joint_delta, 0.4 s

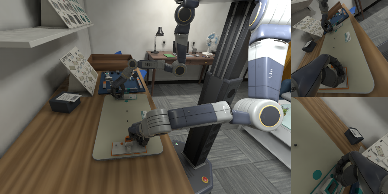R joints 37 -1 -11 89 20 -56 -35, 443 -313 831, 0 0 -100, 100 3 0, 15, tips 14 31 123, 23 58 124, 6 63 125, -10 43 56, -22 42 51. L joints 43 31 -69 68 65 -70 -77, 451 109 832, 0 0 -100, -8 100 0, 18, tips 16 -33 125, 24 -65 125, 6 -67 125, -10 -40 65, -21 -39 59. Torso joints 709. Base. Camera 630 470 1298, -39 -77 -51, -91 42 5

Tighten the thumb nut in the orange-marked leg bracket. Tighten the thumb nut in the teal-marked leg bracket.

R482475480522380544697485t506522492i499495498m499482491r500500500l501499501 L369609500355623398262482t501477490i498513496m499514495r500500495l501499496 B500500500
